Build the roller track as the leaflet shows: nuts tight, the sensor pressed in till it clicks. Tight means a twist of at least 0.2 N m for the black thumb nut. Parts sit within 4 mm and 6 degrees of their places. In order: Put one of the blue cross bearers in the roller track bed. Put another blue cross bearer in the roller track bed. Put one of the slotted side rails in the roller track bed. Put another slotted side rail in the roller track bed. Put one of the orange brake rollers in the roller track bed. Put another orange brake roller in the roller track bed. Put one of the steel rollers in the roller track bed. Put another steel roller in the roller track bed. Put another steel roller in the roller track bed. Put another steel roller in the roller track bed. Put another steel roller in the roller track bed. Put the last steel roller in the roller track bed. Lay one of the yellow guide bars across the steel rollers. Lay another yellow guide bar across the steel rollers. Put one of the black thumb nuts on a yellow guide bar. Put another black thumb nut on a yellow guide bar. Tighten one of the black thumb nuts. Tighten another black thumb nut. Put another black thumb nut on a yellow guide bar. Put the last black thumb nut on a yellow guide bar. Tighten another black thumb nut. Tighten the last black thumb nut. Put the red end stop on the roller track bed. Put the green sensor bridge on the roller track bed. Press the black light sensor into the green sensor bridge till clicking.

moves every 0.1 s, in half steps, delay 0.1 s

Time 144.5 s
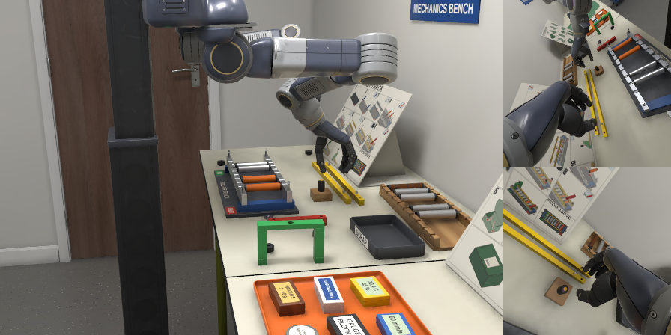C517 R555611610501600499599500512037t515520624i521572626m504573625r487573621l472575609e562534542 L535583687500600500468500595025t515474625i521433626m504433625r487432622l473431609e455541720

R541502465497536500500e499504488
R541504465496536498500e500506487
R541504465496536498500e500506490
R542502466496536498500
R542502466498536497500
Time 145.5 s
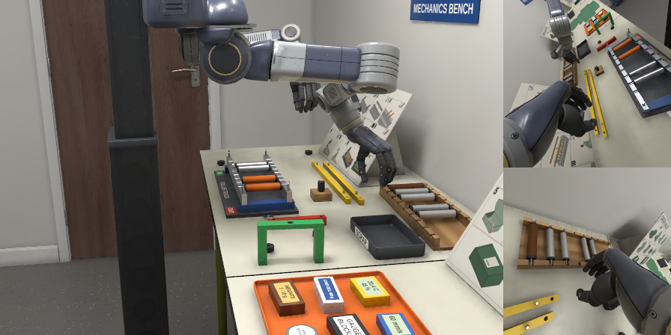C517 R579613592501600493583495445037t515520624i521572626m504573625r487573621l472575609e561537537 L535583687500600500468500595025t515474625i521433626m504433625r487432622l473431609e455541720

R541504465498536497500e499510498
R541504465498536497500
R541502465496534495500
R541502465496534495500
R541504465496536495500
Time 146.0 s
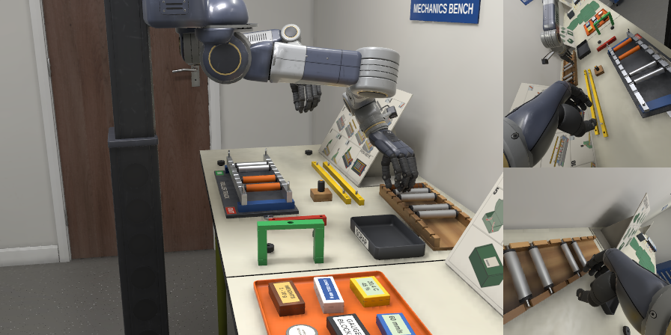C517 R591614582501599490560491420037t515520624i521572626m504573625r487573621l472575609e561541537 L535583687500600500468500595025t515474625i521433626m504433625r487432622l473431609e455541720

R541504465496536495500
R542504466498536494500e500506517
R542502466498534494500
R538504467496532495500
R533510471496530495500
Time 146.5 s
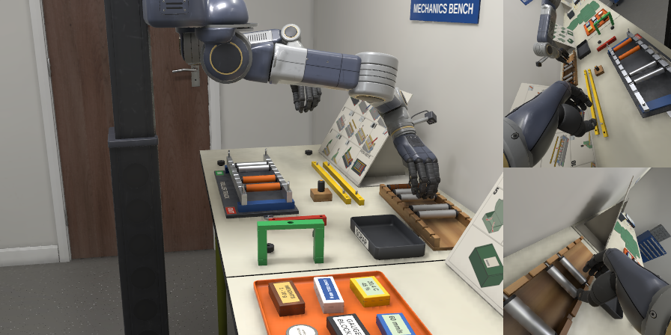C517 R603615573501599486528487405037t515521624i521572626m504573625r487573621l472575609e561543541 L535583687500600500468500595025t515474625i521433626m504433625r487432622l473431609e455541720

R525518477498524494500
R515524484499514496500
R507518490500506497500
R502508496
R499500498500500500500
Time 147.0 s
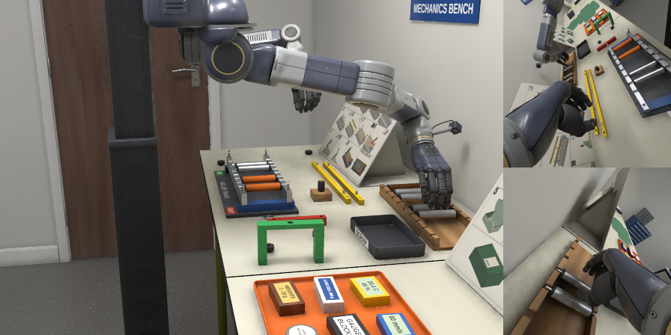C517 R608620568502599485513485402037t515521624i521572626m504573625r487573621l472575609e560547545 L536583687500600500468500595025t515474625i521433626m504433625r487432622l473431609e455541720

hold
hold
hold
R496510495t500505500i500494500m500496500r500495500l500494500
R495522494
R496526495t500505500i500494500m500496500l500494500
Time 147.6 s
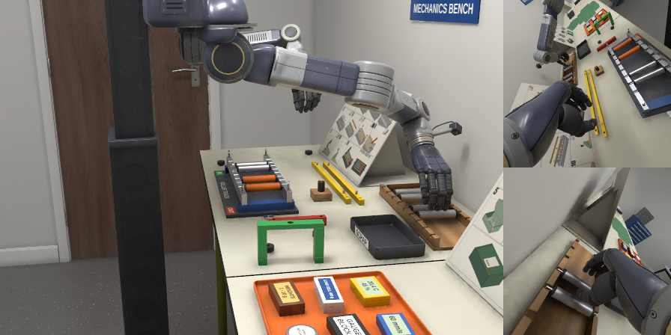C517 R608622568501599485513485402033t515523624i521570626m504571625r487571621l472572609e560549545 L535583687500600500468500595025t515474625i521433626m504433625r487432622l473431609e455541720

R498522497t500504500i500494500m500496500r500495500l501495500
R499510498t500504500i500494500m500496500r500495500l500495500
Rt500504500i500494500m500496500l500495500
Rt499505500i500493500m500496500r500495500l500495500
R498500497t499505500i500498499m500496500r500495500l500495500
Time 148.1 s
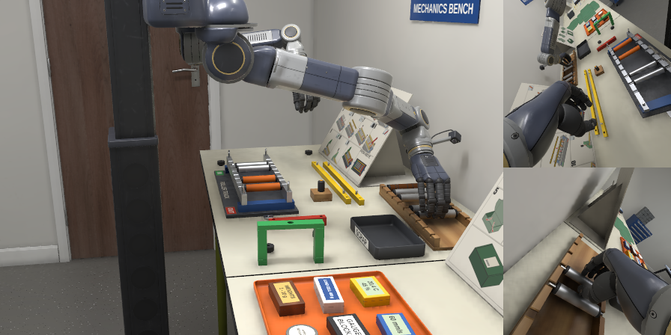C517 R608626568502599484513484402020t516529625i521562626m504565625r487564621l472564609e559550546 L535583687500600500468500595025t515474625i521433626m504433625r487432622l473431609e455541720

Rt500499500m500495500l500496500
Rm500495500r500495500l500496500
Rm500495500r500500501l500495500
Rt500506499m500501500r500499500l500498500
Rt500514497i499496499m501500499r500498499
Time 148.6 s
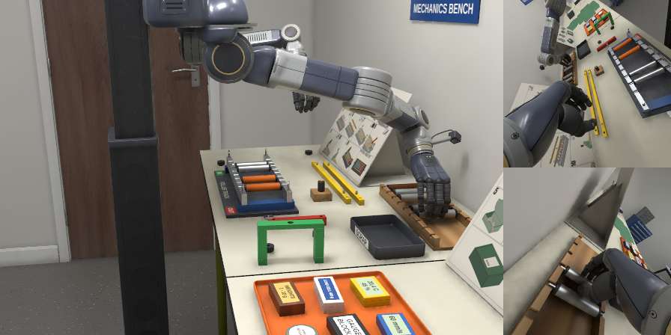C517 R608626568502599484513484402018t515527625i521561625m504560626r487559622l472557609e559550546 L535583687500600500468500595025t515474625i521433626m504433625r487432622l473431609e455541720

Rt501520495i499493498m501498499r500497499
R497496500t501519494i499491497m500496498
R499480498t501518494i500489497m500494498e503484498
R497462500500496500500r501496498e507472492
R483452510501486502500r501495498
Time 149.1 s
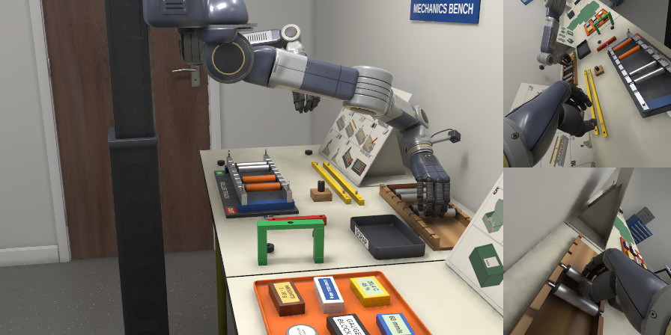C517 R608623568502599485513485402015t516532624i521561626m504561625r487559622l472557609e560547544 L536583687500600500468500595025t515474625i521433626m504433625r487432622l473431609e455541720

R465454523502476503500i499489496r501496499
R458468531502470503500r500498499
R456482535502466506500
R455492536502464506500
R455494536504464505500e501486492
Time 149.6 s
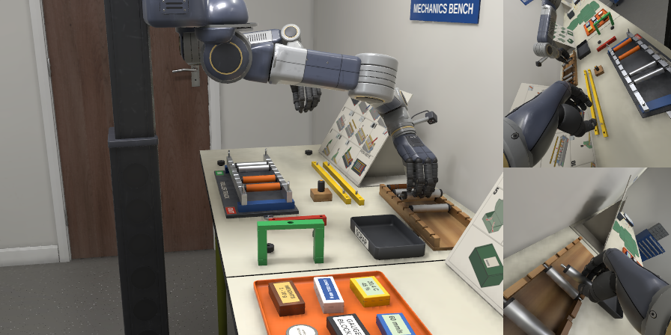C517 R598614576502599487539487409015t516531625i521561625m504560625r487558621l472557609e561542539 L535583687500600500468500595025t515474625i521433626m504433625r487432622l473431609e455541720

R455496536504464505500e502484496
R453496535504464505500
R452494536504464505500
R455494536504464505500
R455496536504464505500
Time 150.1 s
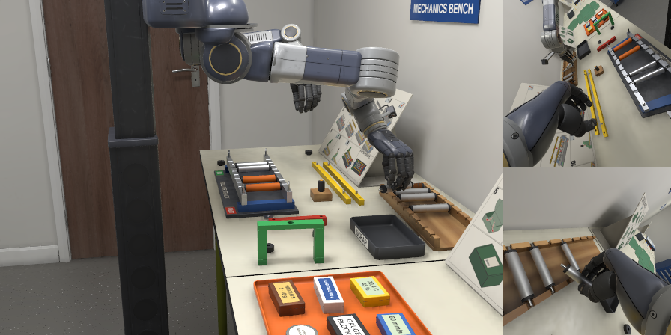C517 R586613587502600491569492428015t516531624i521561625m504560625r487558621l472557609e561539538 L535583687500600500468500595025t515474625i521433626m504433625r487432622l473431609e455541720

R455496536504464505500e502488509
R455494536504464505500
R455494536505464504500t499518495
R453494535504464502500
R453494535504464502500
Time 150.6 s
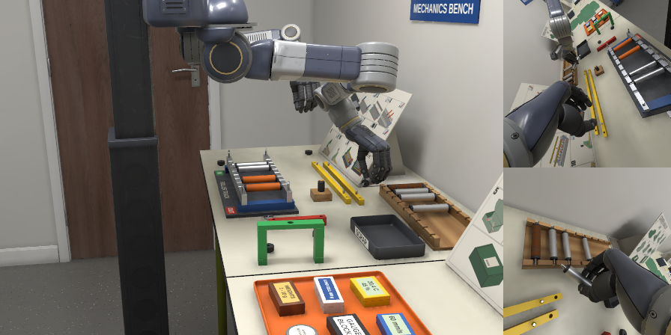C517 R573612598501600494590497456015t516531625i521561625m504560625r487558621l472557609e562537540 L535583687500600500468500595025t515474625i521433626m504433625r487432622l473431609e455541720

R455494536504464502500e501492514
R455496536504462502500e500490517
R455496536504464502500e500492517
R453494535504464502500e501492514
R453494535504464502500e501492514
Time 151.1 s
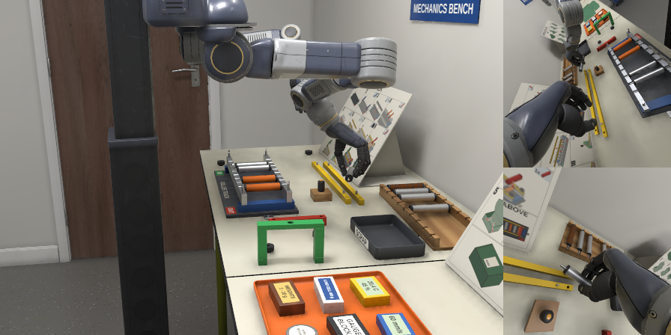C517 R561611609500600497600499490015t515531625i521561625m504560625r487558621l472557609e562535545 L535583687500600500468500595025t515474625i521433626m504433625r487432622l473431609e455541720

R455496536504464502500
R455494536504464502500
R453494535506464501500
R455494536504464499500e500490520
R455496536504464499500
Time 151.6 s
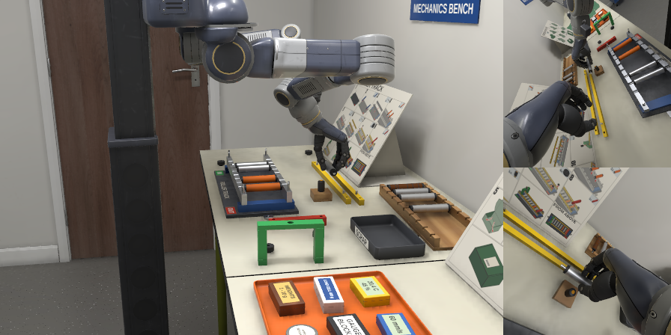C517 R548610619500600501597500526015t515531625i521561625m504560625r487558621l472557609e562534550 L535583687500600500468500595025t515474625i521433626m504433625r487432622l473431609e455541720

R455494536504464499500
R453494535504464499500
R453494535506462501500t499518494r500499500e498492517
R455496536506462501500
R455494536504464499500
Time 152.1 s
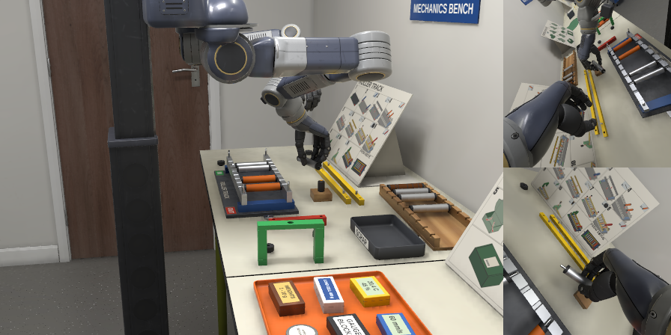C517 R535609630499600504581498558015t515531625i521561625m504560625r487559622l472557609e561532555 L535583687500600500468500595025t515474625i521433626m504433625r487432622l473431609e455541720

R455494536504464499500
R455494536504464499500e493492525
R453494535503464498500
R453496535505464496500
R453496535506464498500
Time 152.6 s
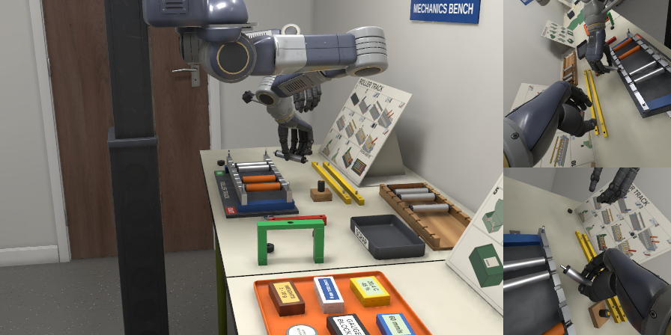C517 R523608641499600507556495582015t515531625i521561625m504560625r487559622l472557609e560531562 L535583687500600500468500595025t515474625i521433626m504433625r487432622l473431609e455541720

R455494536506464498500e492492526
R455494536506464498500e491484529
R453494535505464496500e490490530
R456494535505464496500e490492527
R455494536505464496500e490492527
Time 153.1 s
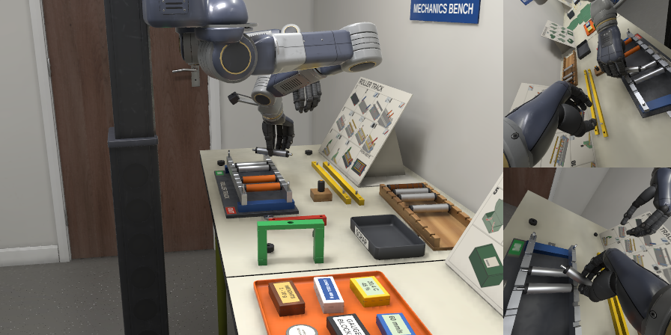C517 R510607652499599511524490597015t515531625i521561625m504560625r487559622l472557609e557529571 L535583687500600500468500595025t515474625i521433626m504433625r487432622l473431609e455541720

R456494535505464496500e485486534
R455494533505466496500e485484534
R458498531505468496500e482484536
R465512526503472498500e482496533
R473520520503478498500
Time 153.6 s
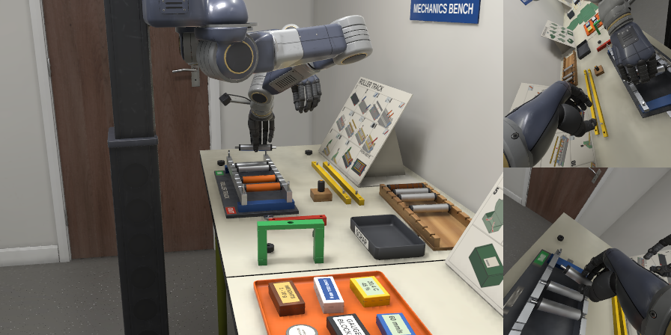C517 R498607662498599514491486599015t515531625i521561625m504560625r487559622l472557609e553525580 L535583687500600500468500595025t515474625i521433626m504433625r487432622l473431609e455541720

R484528509
R494528502503496500500
R499518498
R499504496
hold
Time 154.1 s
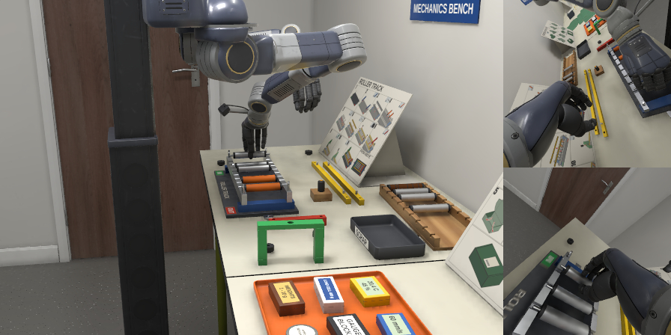C517 R496613664498599515483484597015t515531625i521561625m504560625r487559622l472557609e552531582 L536583687500600500468500595025t515474625i521433626m504433625r487432622l473431609e455541720

hold
hold
hold
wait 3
R498502497500498500500
R498504497
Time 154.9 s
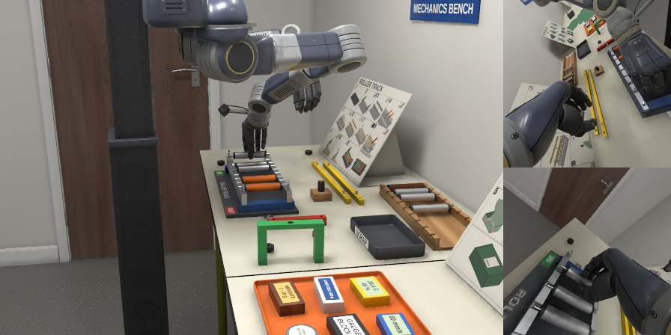C517 R495613664497599515483484597015t515531625i521561625m504560625r487559622l472557609e552531581 L535583687500600500468500595025t515474625i521433626m504433625r487432622l473431609e455541720

R500506497500496500500
R500508497
R500510497
R499512498
R499514498
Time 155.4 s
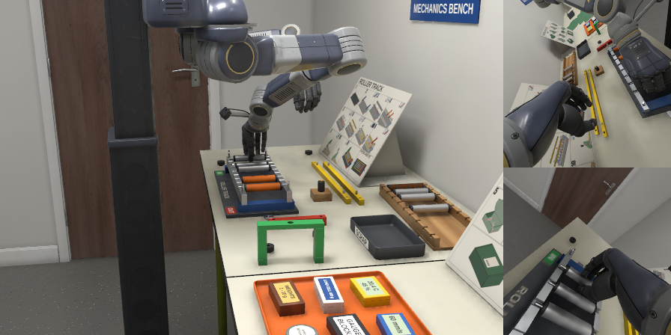C517 R496616664497599515481484597015t515531625i521561625m504560625r487559622l472557609e552533581 L535583687500600500468500595025t515474625i521433626m504433625r487432622l473431609e455541720

R498516497
R498510497
hold
Rt500517494m500494497r501497499
hold
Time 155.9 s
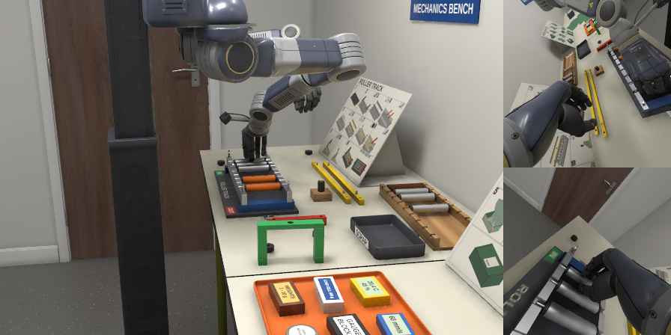C517 R496618664497599515481484597015t515531625i521561625m504561625r487560622l472557609e552536581 L535583687500600500468500595025t515474625i521433626m504433625r487432622l473431609e455541720

hold
Rt500509498i500495499m500497499r500499500
Rt500500501i500500501m501500500r499500500
Rt500499500i500501500m500502500r500502500l500502500
Rt500497500i500502500m500503500r500503500l500503500
Rt500496499i500503499m500504500r500504500l500505500
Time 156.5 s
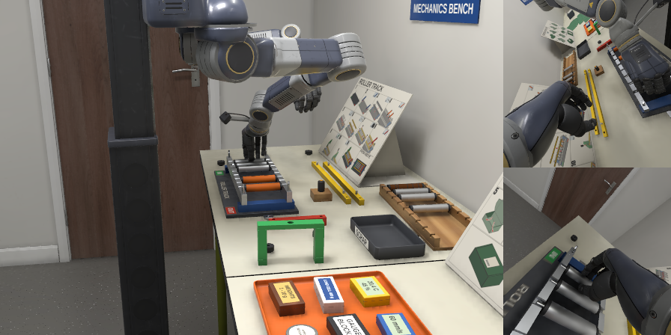C517 R496618664497599515481484597017t515531625i521563626m504563625r487562622l472559609e552536581 L535583687500600500468500595025t515474625i521433626m504433625r487432622l473431609e455541720

Rt500495500i500503499
Rt500494500
Rt500493501i500501500
Rt500493501
Rt500492501
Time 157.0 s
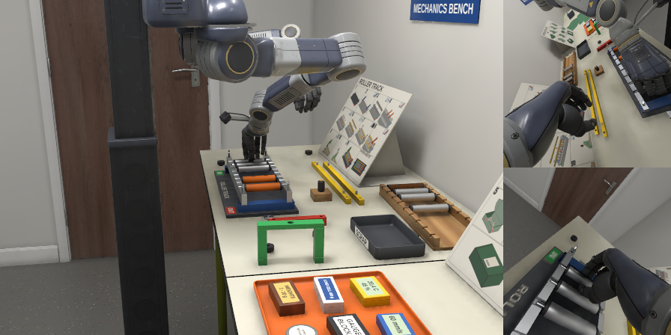C517 R496618664497599515481484597021t515530624i521566625m504566626r487565622l472563609e552536581 L535583687500600500468500595025t515474625i521433626m504433625r487432622l473431609e455541720

R499502496t500491501
hold
Rt500490502
hold
Rt500489502e502506496
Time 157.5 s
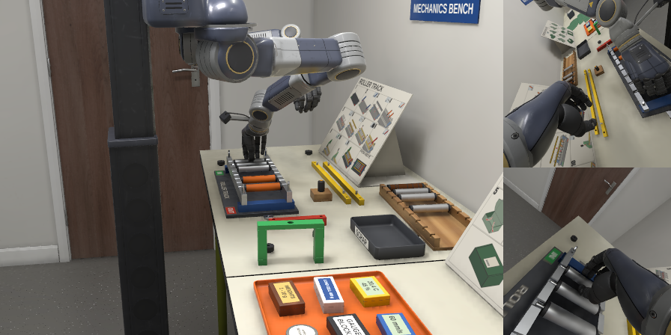C517 R495618665497599515481484597022t515529624i521566625m504566626r487565622l472563609e552536582 L535583687500600500468500595025t515474625i521433626m504433625r487432622l473431609e455541720

Rt500489501e505534484
Rt500489501e509560468
Rt500489501e505568466
Rt500489501e499574466
Rt500488501e493580463
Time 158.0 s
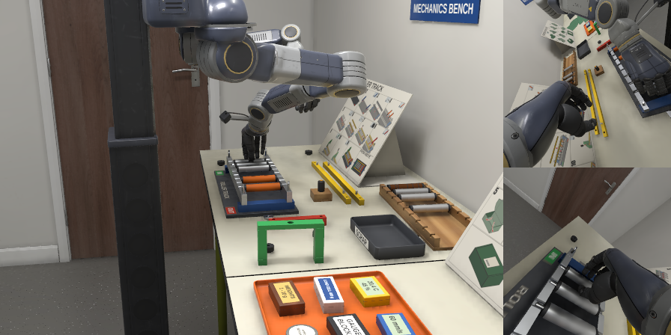C517 R495618665497599515481484597023t515528624i521566625m504566626r487565622l472563609e553549575 L535583687500600500468500595025t515474625i521433626m504433625r487432622l473431609e455541720

Re485582464
Rt501488501e479582466
Rt501488501e473578467
Re480550480
Rt501487501
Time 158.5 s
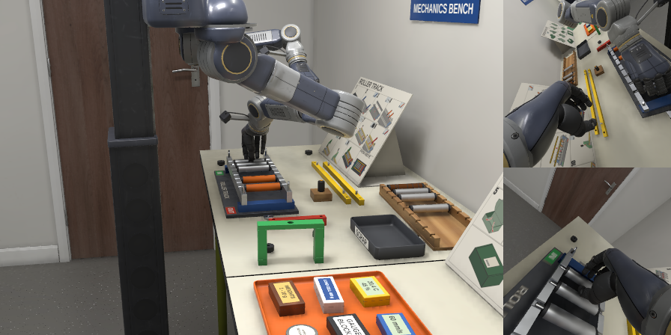C517 R495618665497599515481484597024t514527624i521566625m504566626r487565622l472563609e548568567 L535583687500600500468500595025t515474625i521433626m504433625r487432622l473431609e455541720

hold
hold
R500484493t501481501i500505500m500506500r500508499l500510500
R504464489t501479501i500507500m500507500r500509499l500511500
R522450476t501479501l500511500
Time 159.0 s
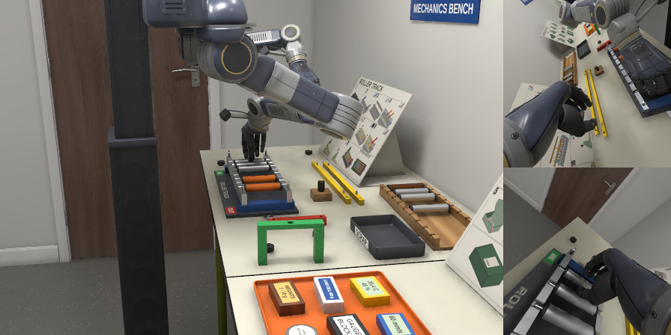C517 R496614664497599515481484597036t516519625i521570625m504570626r487570622l472570609e549567567 L535583687500600500468500595025t515474625i521433626m504433625r487432622l473431609e455541720

R546450461
R565466447t500504500l501502500
R578490437500502500500t499513500
R584504432t499514499e520474403
R583508431e514468405
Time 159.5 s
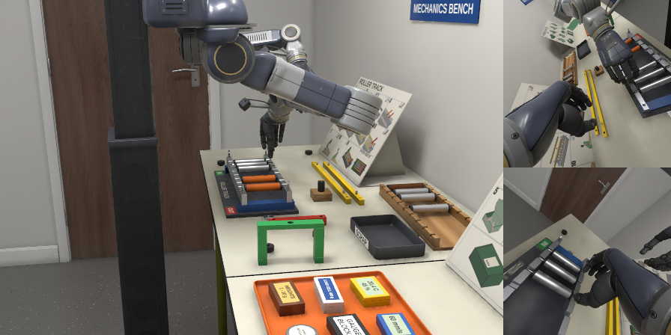C517 R514607650497599516482484597041t515517625i521573625m504573626r487573621l473575609e556560546 L536583687500600500468500595025t515474625i521433626m504433625r487432622l473431609e455541720

R582510432500502500500e508466410
R583510434e501466414
R584508432
R583508431497502500500
R583508431
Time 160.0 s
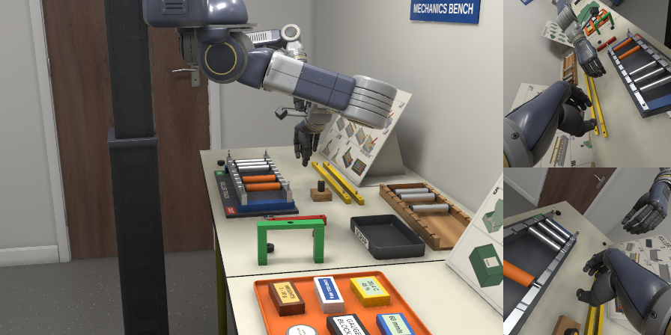C517 R538610631498599515483484597038t515520624i521573625m504573626r487573621l473575609e556552522 L535583687500600500468500595025t515474625i521433626m504433625r487432622l473431609e455541720

R582510432500502500500
R583508434
R584510432e470516453
R584510432e473516463
R582508432499502498500e477516472
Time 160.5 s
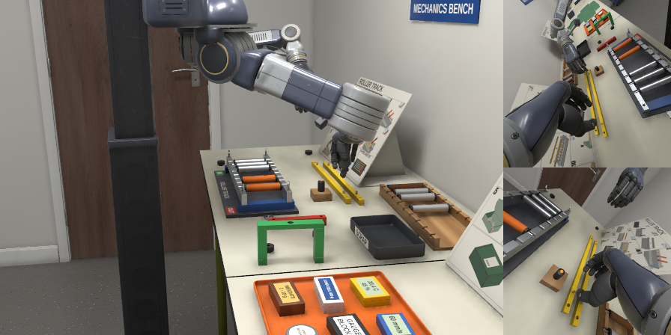C517 R562613613497599516485484598038t515520624i521573625m504573626r487573621l473575609e547555507 L535583687500600500468500595025t515474625i521433626m504433625r487432622l473431609e455541720

R582508432e480514480
R583508434500502500500e487512490
R583510434e495506496
R584510432
R584508432499502498500
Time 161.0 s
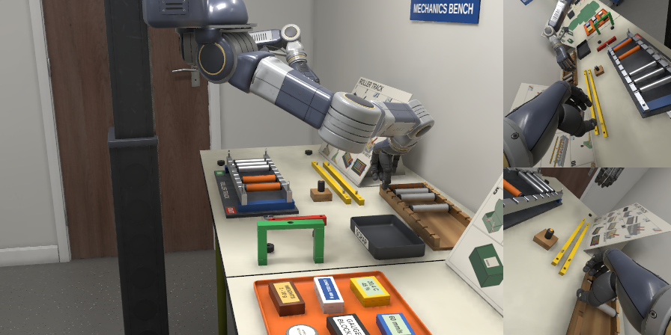C517 R586616594498599516486484598038t515520624i521573625m504573626r487573621l473575609e544558503 L535583687500600500468500595025t515474625i521433626m504433625r487432622l473431609e455541720

R580510433
R577508436e518494524
R570508443500502500500e523490528
R547514463
R523518481
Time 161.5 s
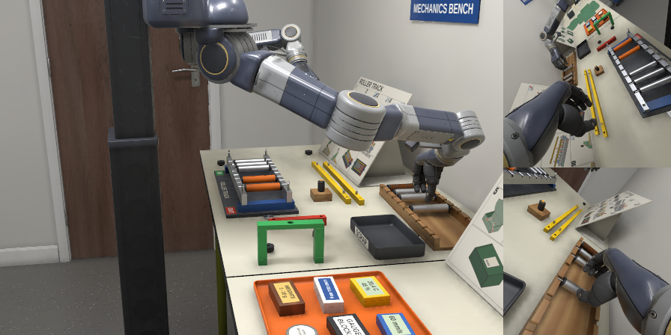C517 R606619579498599516488484598038t515520624i521573625m504573626r487573621l473575609e547558509 L536583687500600500468500595025t515474625i521433626m504433625r487432622l473431609e455541720

R507512492
hold
hold
R499498498
hold
hold
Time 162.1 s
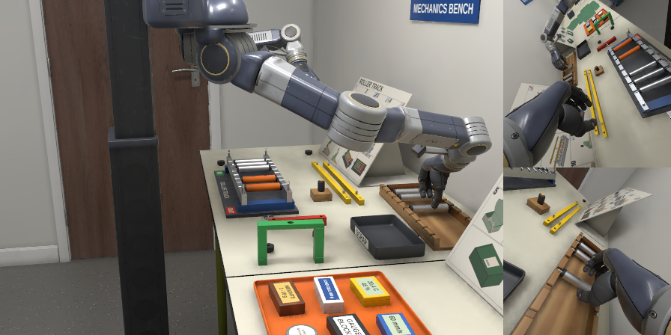C517 R607620578498599516488484598038t515520624i521573625m504573626r487573621l473575609e548559510 L536583687500600500468500595025t515474625i521433626m504433625r487432622l473431609e455541720

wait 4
R497500500
hold
R497498500
hold
R497500500t500503500i500495500m500495500r501496500l500496500
R498510501t500504500m500494500l500495500
R498520501t500504500i500495500m500494500r500495500l500495500
R498522501t500504500i500494500m500494500r500496500l500495500
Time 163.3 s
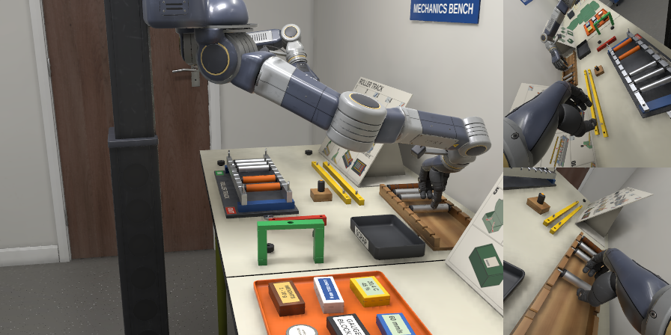C517 R607622578498599516488484598030t515523624i521569626m504568626r488570621l473571609e548560511 L535583687500600500468500595025t515474625i521433626m504433625r487432622l473431609e455541720

R500520500t500504500i500495500m500494500r500496500l500495500
R499510498499500498500t500504500i500494500m500494500r500496500l500495500
Rt500504500i500494500m500494500r500496500l500495500
Rt500504500i500494500m500494500r500496500l500495500
Rt500504500i500498500m500499499r500496500l500495500
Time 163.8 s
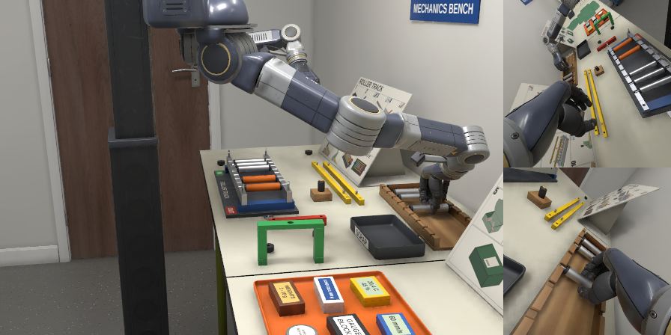C517 R607626578499599515488485598018t515528624i521561626m504561626r488564621l473564609e548561512 L535583687500600500468500595025t515474625i521433626m504433625r487432622l473431609e455541720

R498500497t500503499i500497499m500497498r500491500l500493500
Rt501510497i499494497m500496497r500491500
Rt501515495i499490496m500493497
Rt501517495r500497499
Rt501517495i500491497r501496498l500499500
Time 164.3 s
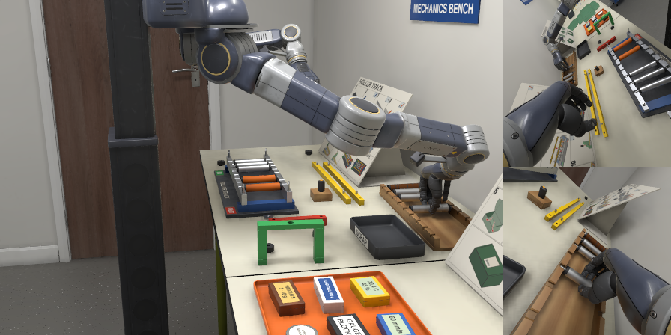C517 R607626578499599515487485598015t515529624i521559625m504559625r487558623l472556609e548561512 L535583687500600500468500595025t515474625i521433626m504433625r487432622l473431609e455541720

Rm501495498
R499496498
R499480498r500497499
R493460500
R469450515e494478472
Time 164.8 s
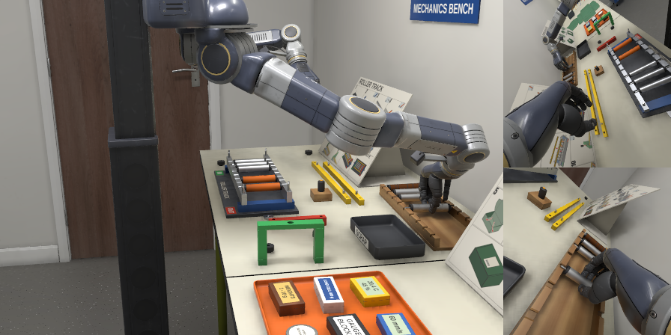C517 R607623578499599515488485598015t516530624i521559625m504559625r487557622l472555609e547560510 L536583687500600500468500595025t515474625i521433626m504433625r487432622l473431609e455541720

R443450530e487478462
R421464541500498500500e480490463
R410480550e480500470
R405488553e482502476
R405488553501498502500e488498484
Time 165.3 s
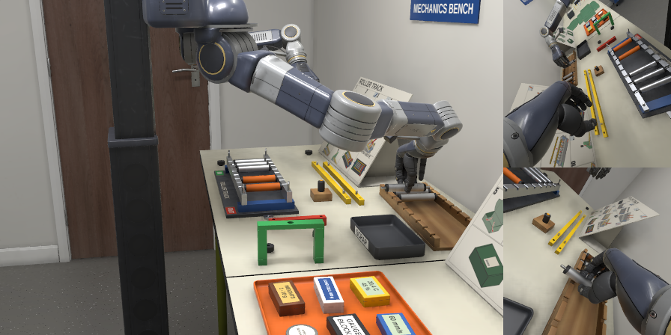C517 R588614589499599515487485598015t516529624i521559625m504559625r487557622l472555609e542557500 L535583687500600500468500595025t515474625i521433626m504433625r487432622l473431609e455541720

R404490552e493496490
R405490550e498494494
R405490550e506490501
R407490552500498500500m500496499r501497498e514486509
R407488552e520482517
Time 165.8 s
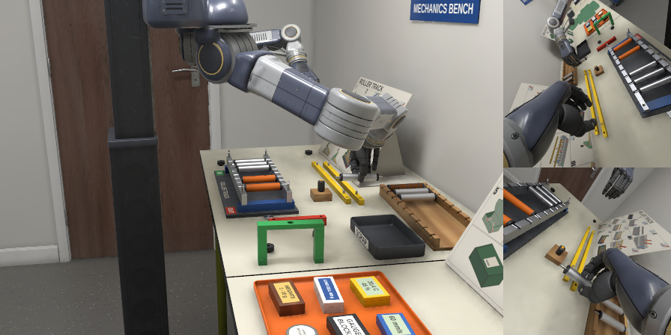C517 R562611603498599515486485598015t516529624i521559625m504559625r487557622l472555609e543554499 L535583687500600500468500595025t515474625i521433626m504433625r487432622l473431609e455541720

R405488550502498499500e526478525
R405490550
R405490550501498502500t500517495r500499500
R404490552
R404490552
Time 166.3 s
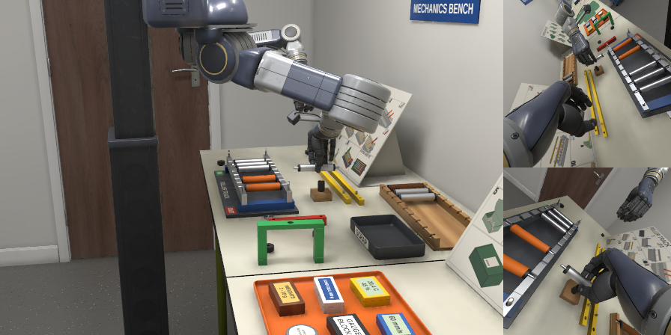C517 R536609618498599515484485598015t516529624i521559625m504559626r488557621l472555609e551551510 L535583687500600500468500595025t515474625i521433626m504433625r487432622l473431609e455541720

R405490550500500500500
R405490550
R405490550500498500500
R409492548
R425506540
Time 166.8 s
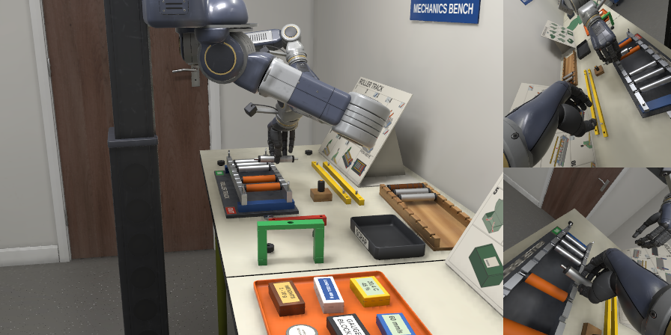C517 R510606632498599514483485597015t516530624i521559625m504559626r488557622l472555609e553566533 L535583687500600500468500595025t515474625i521433626m504433625r487432622l473431609e455541720

R443520530502500499500t499517494r500497499
R468528514
R488528501
R499518496
hold
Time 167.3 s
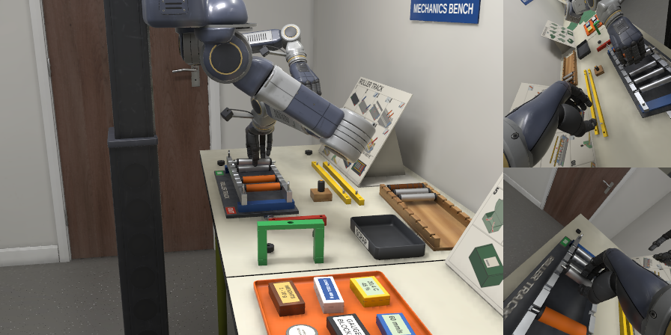C517 R499613638498599515483485597015t516530624i521560625m504559626r487557621l472555609e549573540 L535583687500600500468500595025t515474625i521433626m504433625r487432622l473431609e455541720

R499500498
hold
hold
hold
hold
